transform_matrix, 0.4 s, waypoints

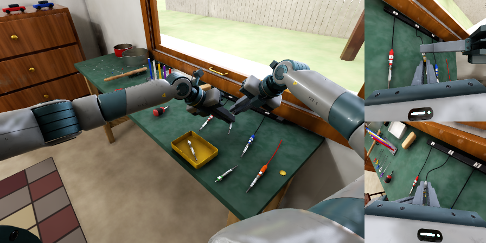R 756 -404 69, 45 44 -78, -13 -83 -55, 11. L 713 -382 58, 26 -69 -67, -37 -71 60, 8. Camera 110 -277 516, 78 10 -62, 9 -99 -5
right matrix: 0.884 -0.132 0.448 0.756 -0.348 -0.827 0.442 -0.404 0.312 -0.547 -0.777 0.069; gripper: 0.011
left matrix: 0.894 -0.367 0.256 0.713 -0.094 -0.714 -0.694 -0.382 0.437 0.597 -0.673 0.058; gripper: 0.008

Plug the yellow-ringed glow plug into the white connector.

right matrix: 0.899 -0.137 0.416 0.757 -0.335 -0.827 0.452 -0.402 0.282 -0.545 -0.789 0.066; gripper: 0.000
left matrix: 0.887 -0.362 0.287 0.714 -0.067 -0.715 -0.696 -0.378 0.457 0.598 -0.659 0.058; gripper: 0.000
